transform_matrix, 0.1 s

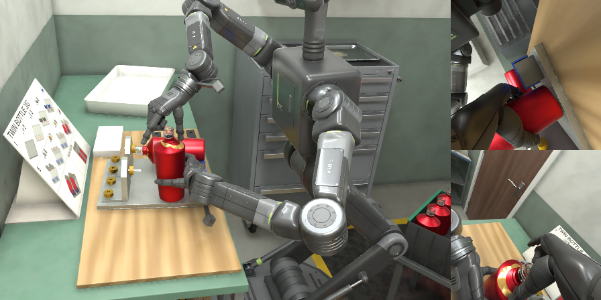R 463 101 221, 17 10 -98, 86 47 20, 74, tips 15 -14 122, 16 105 124, 6 44 74, -10 41 66, -22 39 59. L 444 81 94, 73 -62 -28, 66 75 4, 67, tips 14 -1 124, 20 -83 126, 4 -83 125, -13 -83 121, -28 -88 109. Base. Camera 554 1194 762, -21 -86 -46, -98 21 5
right matrix: -0.477 0.862 0.174 0.463 0.879 0.465 0.103 0.101 0.008 0.202 -0.979 0.221; gripper: 0.074; thumb: 0.015 -0.014 0.122; index: 0.016 0.105 0.124; middle: 0.006 0.044 0.074; ring: -0.010 0.041 0.066; little: -0.022 0.039 0.059
left matrix: -0.185 0.657 0.731 0.444 0.215 0.753 -0.622 0.081 -0.959 0.042 -0.281 0.094; gripper: 0.067; thumb: 0.014 -0.001 0.124; index: 0.020 -0.083 0.126; middle: 0.004 -0.083 0.125; ring: -0.013 -0.083 0.121; little: -0.028 -0.088 0.109
base: 0.000 0.000 0.000

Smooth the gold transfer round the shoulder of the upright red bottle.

right matrix: -0.476 0.861 0.177 0.465 0.879 0.465 0.105 0.100 0.008 0.206 -0.979 0.227; gripper: 0.071; thumb: 0.015 -0.012 0.123; little: -0.021 0.039 0.059
left matrix: -0.200 0.658 0.726 0.444 0.220 0.752 -0.621 0.081 -0.955 0.036 -0.295 0.091; gripper: 0.053; thumb: 0.014 -0.062 0.107; index: 0.020 -0.049 0.118; middle: 0.005 -0.061 0.119; ring: -0.012 -0.072 0.120; little: -0.027 -0.078 0.111
